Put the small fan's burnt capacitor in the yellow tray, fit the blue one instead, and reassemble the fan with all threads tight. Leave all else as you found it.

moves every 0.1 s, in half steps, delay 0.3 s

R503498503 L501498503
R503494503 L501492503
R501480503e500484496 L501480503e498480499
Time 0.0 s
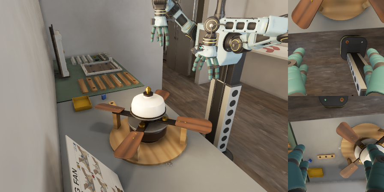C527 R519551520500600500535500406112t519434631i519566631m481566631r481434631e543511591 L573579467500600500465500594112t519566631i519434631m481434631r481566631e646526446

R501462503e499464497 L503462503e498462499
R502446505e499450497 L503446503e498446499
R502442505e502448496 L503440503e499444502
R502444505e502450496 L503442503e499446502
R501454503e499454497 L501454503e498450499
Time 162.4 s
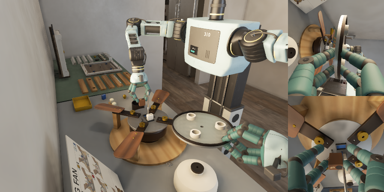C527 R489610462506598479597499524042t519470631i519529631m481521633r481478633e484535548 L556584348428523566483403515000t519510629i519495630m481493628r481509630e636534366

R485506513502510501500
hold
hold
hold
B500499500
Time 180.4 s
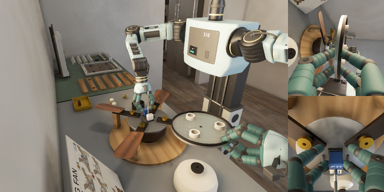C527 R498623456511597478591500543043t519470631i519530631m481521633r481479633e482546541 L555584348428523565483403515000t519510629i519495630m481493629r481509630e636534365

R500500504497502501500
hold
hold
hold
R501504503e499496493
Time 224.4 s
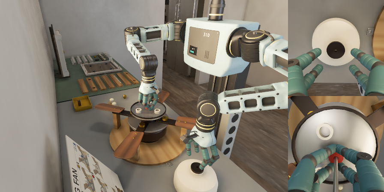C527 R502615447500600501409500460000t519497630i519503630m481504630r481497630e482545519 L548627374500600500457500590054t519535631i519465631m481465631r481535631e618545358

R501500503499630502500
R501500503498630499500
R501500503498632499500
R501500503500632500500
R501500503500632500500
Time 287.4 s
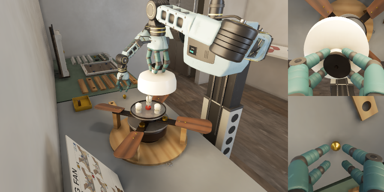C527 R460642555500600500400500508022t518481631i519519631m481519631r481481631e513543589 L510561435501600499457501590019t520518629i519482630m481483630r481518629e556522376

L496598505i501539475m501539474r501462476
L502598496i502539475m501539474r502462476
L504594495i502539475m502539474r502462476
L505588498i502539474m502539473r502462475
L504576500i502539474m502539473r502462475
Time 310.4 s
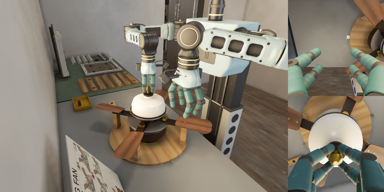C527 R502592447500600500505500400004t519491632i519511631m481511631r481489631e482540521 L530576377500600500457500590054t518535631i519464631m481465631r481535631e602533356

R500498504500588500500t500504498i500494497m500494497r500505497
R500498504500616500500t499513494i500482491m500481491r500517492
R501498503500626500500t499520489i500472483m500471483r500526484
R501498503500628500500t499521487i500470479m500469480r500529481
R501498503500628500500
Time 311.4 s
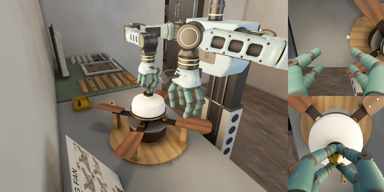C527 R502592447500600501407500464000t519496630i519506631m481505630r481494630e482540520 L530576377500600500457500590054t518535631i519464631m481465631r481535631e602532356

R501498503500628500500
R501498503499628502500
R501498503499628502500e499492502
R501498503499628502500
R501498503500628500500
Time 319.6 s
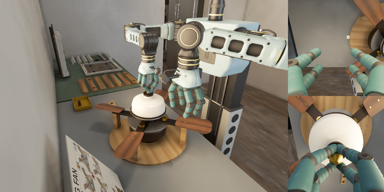C527 R502592447500600501408500462000t519496630i519506631m481505631r481495631e482540520 L530576377500600500457500590054t518535631i519464631m481465631r481535631e602532356

R501498503499628502500
R501498503499628502500
R501498503500628500500
R501498503500628500500
R503498503500628500500
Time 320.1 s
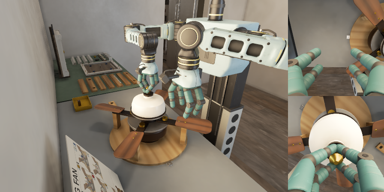C527 R502592447500600500419500559000t519496630i519506631m481505631r481495631e482540521 L530576377500600500457500590054t518535631i519464631m481465631r481535631e602532356

R503498503500628500500
R503498503500628500500e500496500
R503498503502628501500
R503498503502628501500
R503500503500628500500
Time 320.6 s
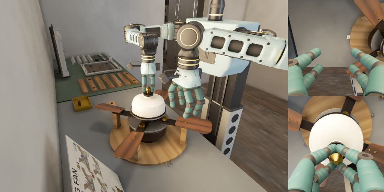C527 R502592447500600500517500599000t519496630i519506631m481505631r481495631e482541521 L530576377500600500457500590054t518535631i519464631m481465631r481535631e602532356

R503498503500628500500
R503498503500628500500
R503498503500628500500
R503500503500628500500
R503500503500628500500e499498502
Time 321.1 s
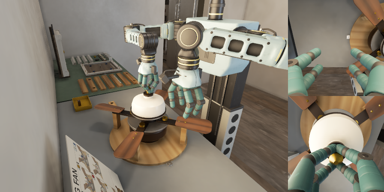C527 R502592447500600500589500546000t519496631i519506631m481505631r481495631e482541521 L530576377500600500457500590054t518535631i519464631m481465631r481535631e602532356

R503498503500628500500
R503498503500620500500
R503498503500582500500
R503500503500540500500
hold
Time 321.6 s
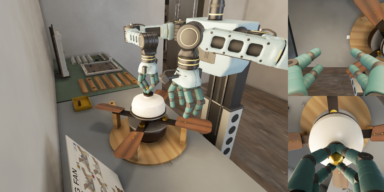C527 R502592447500600500581500441000t519496631i519506631m481505631r481495631e482540521 L530576377500600500457500590054t518535631i519464631m481465631r481535631e602532356

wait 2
Rt499520488i500472481m500470480r500529480
Rt499513492i500479487m500478486r500521487
Rt499500498i500495496m500495496r500504496
R503498503500492500500t500491500i500507500m500508500r500492500
R501498503500454500500t500490501i500509501m500509500r500491500
R501498503500412500500r500491501
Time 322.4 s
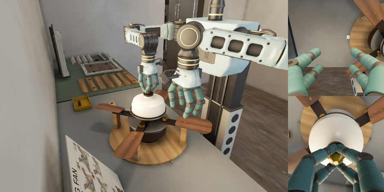C527 R502592447500600500562500421000t519496630i519506630m481505631r481495631e482541521 L530576377500600500457500590054t518535631i519464631m481465631r481535631e602532356

R500498504500384500500i500506501m500506501r500493501
R500500504500374500500i500502500m500502500r500497500
R501500503500372500500
R501500503500372500500r500501500
R501498503500372500500
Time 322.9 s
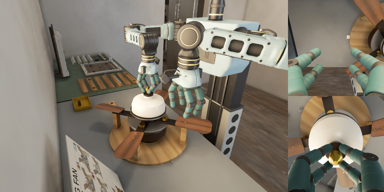C527 R503592447500600500594500465013t519485631i519514631m481514631r481485631e482541521 L530576377500600500457500590054t518535631i519464631m481465631r481535631e602532356

R501498503500372500500
R501498503498372499500
R501500503498372499500
R501500503500372500500
R501500503500372500500
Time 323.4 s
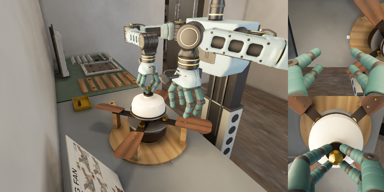C527 R502592447500600501579499561013t519485631i519514631m481515631r481485631e482541520 L530576377500600500457500590054t518535631i519464631m481465631r481535631e602532356

R501498503500372500500
R503498503498372499500
R502498505498372499500
R500500504498372499500
R501500503500372500500
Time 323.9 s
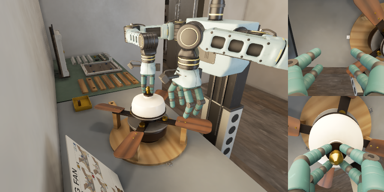C527 R502592447500600501499499600013t519485631i519514631m481515631r481486631e482541520 L530576377500600500457500590054t518535631i519464631m481465631r481535631e602532356

R501500503500372500500
R501498503500372500500
R501498503498372499500e500494500
R501498503498372499500
R500500504498372499500
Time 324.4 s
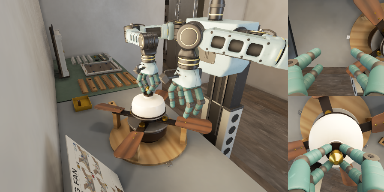C527 R503592447500600501410500543013t519485631i519514631m481515631r481486631e482541520 L530576377500600500457500590054t518535631i519464631m481465631r481535631e602532356

R501500503500372500500
R501500503500372500500
R501500503500372500500
R501500503500372500500
R501498503500374500500
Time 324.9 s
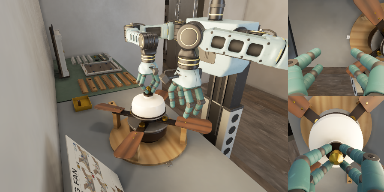C527 R502592447500600500411500454013t519485631i519514631m481515631r481486631e482540521 L530576377500600500457500590054t518535631i519464631m481465631r481535631e602532356

R501498503500380500500
R501498503500418500500
R501500503500460500500
hold
hold
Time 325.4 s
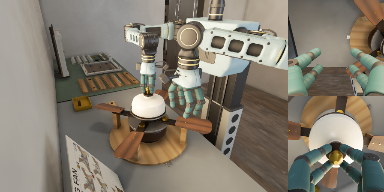C527 R502592447500600500491500400013t519485631i519514631m481515631r481486631e482540521 L530576377500600500457500590054t518535631i519464631m481465631r481535631e602532356

hold
R503498503500500500500t500505500i500496500m500496500r500505500
hold
Rt500505500i500496500m500496500
Rt500505500i500496500m500496500r500505500
Rt500505500i500496500m500496500r500501500
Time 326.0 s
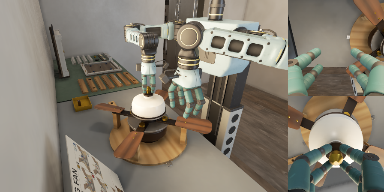C527 R503592447500600500508500400010t519487631i519513631m481513631r481487631e482540520 L530576377500600500457500590054t518535631i519464631m481465631r481535631e602532356

R501500503500508500500t500505500i500496500m500500501r500499500
R501500503500546500500i500496500m500501500r500499500
R500500504500588500500t500504498i500496498m500494498r500506498
R500498504500616500500t500510494i500486492m500483492r500517492
R500498504500626500500t500518490i500475485m500472485r500527485
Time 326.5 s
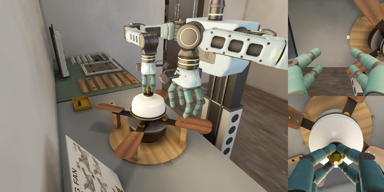C527 R503592447500600500507500400000t519494632i519508631m481510631r481490631e482540520 L530576377500600500457500590054t518535631i519464631m481465631r481535631e602532356

R501498503500628500500t500521488i500471481m500471481r500529481
R501498503499628502500r500527482e499494502
R501498503499628502500
R501498503499628502500t499519489
R501498503498628499500
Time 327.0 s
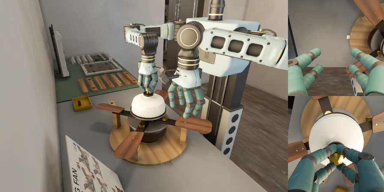C527 R502592447500600501430501428000t519496630i519506630m481506630r481495629e482540520 L530576377500600500457500590054t518535631i519464631m481465631r481535631e602532356

R501498503498628499500
R501498503500628500500
R501498503500628500500
R501498503500628500500
R502498505499628502500
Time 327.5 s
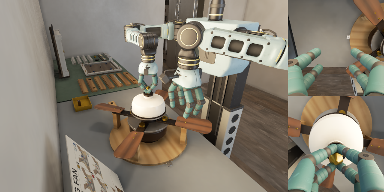C527 R502592447501600500402500521000t519496630i519506630m481506630r481496629e482540521 L530576377500600500457500590054t518535631i519464631m481465631r481535631e602532356

R502498505502628501500
R503498503502628501500
R503498503500628500500 L502498505
R502498505500628500500
R502498505500628500500e499492502
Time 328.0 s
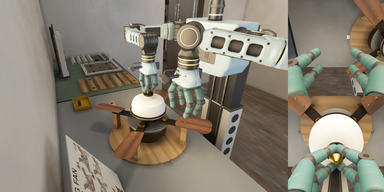C527 R502592447500600500477500597000t519496630i519506630m481506630r481496629e482541521 L530576377500600500457500590054t518535631i519464631m481465631r481535631e602532356

R503498503500628500500
R503498503500628500500
R503498503500628500500
R503498503500628500500
R503498503500628500500
